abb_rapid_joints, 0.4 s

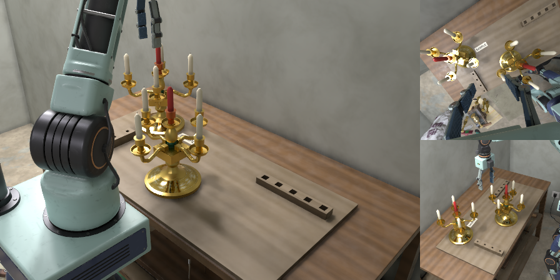R joints -29 37 19 59 -11 86 59, 491 369 1212, 0 0 -100, -25 -97 0, 80. Torso joints 441. Base. Camera -275 -616 1613, 62 60 -51, 70 -71 1
MoveAbsJ [-28.6,36.7,19.1,59.1,-11.4,85.6,59.2], vmax, fine, tool0;
g_MoveTo 80.4;
Set_torso [440.7];
Set_base [0.0,0.0,0.0];

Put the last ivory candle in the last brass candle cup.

Stop;
